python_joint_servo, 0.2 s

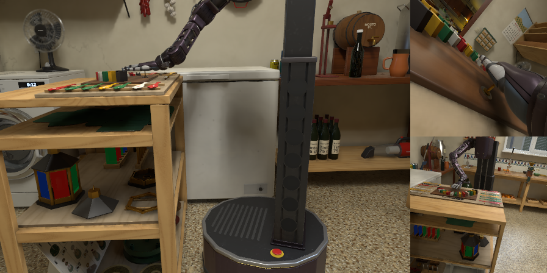R joints 59 17 -119 77 -21 -59 123, 549 -7 834, 47 8 -88, 87 15 47, 24, tips 47 87 63, 22 118 85, 3 129 85, -15 122 82, -34 103 71. Torso joints 781. Base. Camera -140 1135 944, 31 -91 -27, -95 -32 -2
arm.servo_j([1.026, 0.300, -2.073, 1.349, -0.362, -1.025, 2.147])
arm.gripper.move(0.024)
arm.move_thumb(0.047, 0.087, 0.063)
arm.move_index(0.022, 0.118, 0.085)
arm.move_middle(0.003, 0.129, 0.085)
arm.move_ring(-0.015, 0.122, 0.082)
arm.move_little(-0.034, 0.103, 0.071)
torso.move(0.781)
base.move(0.000, 0.000, 0.000)

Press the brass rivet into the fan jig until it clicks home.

arm.servo_j([1.017, 0.294, -2.073, 1.324, -0.372, -1.014, 2.156])
arm.move_thumb(0.047, 0.087, 0.062)
arm.move_index(0.023, 0.120, 0.081)
arm.move_middle(0.003, 0.129, 0.086)
arm.move_ring(-0.015, 0.121, 0.083)
arm.move_little(-0.033, 0.103, 0.071)
